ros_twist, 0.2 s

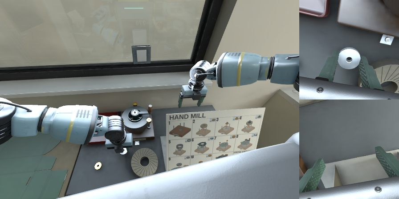R 486 -320 962, -1 -1 -100, -12 -99 1, 97. L 368 64 838, 0 0 -100, -13 -99 0, 38. Base. Head -12 45. Camera 107 -17 1434, 69 -15 -71, -21 -98 0

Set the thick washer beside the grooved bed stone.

right_twist: {linear: {x: 0.000, y: 0.000, z: 0.000}, angular: {x: 0.00, y: 0.00, z: 0.00}}
right_gripper: {position: 0.097}
left_twist: {linear: {x: -0.002, y: 0.004, z: -0.068}, angular: {x: 0.00, y: 0.01, z: 0.02}}
left_gripper: {position: 0.029}
cmd_vel: {linear: {x: 0.000, y: 0.000}, angular: {z: 0.00}}
head: {pan: 0.00, tilt: 0.00}
